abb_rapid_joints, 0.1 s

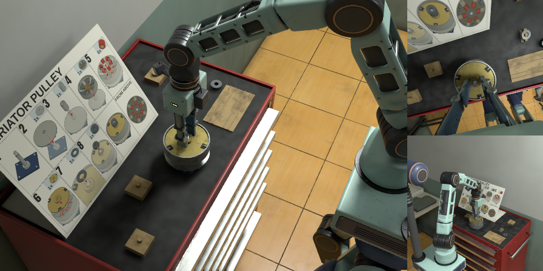R joints -28 24 -16 103 9 53 9, 489 127 96, 0 1 -100, -1 -100 -1, 29. Torso joints 428. Base. Camera 89 809 1085, 29 -55 -78, -89 -46 0
MoveAbsJ [-27.8,24.2,-15.8,103.4,8.5,53.3,8.8], vmax, fine, tool0;
g_MoveTo 29.2;
Set_torso [427.5];
Set_base [0.0,0.0,0.0];

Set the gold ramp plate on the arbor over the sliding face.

g_MoveTo 40.4;
Set_base [-0.1,0.2,0.0];
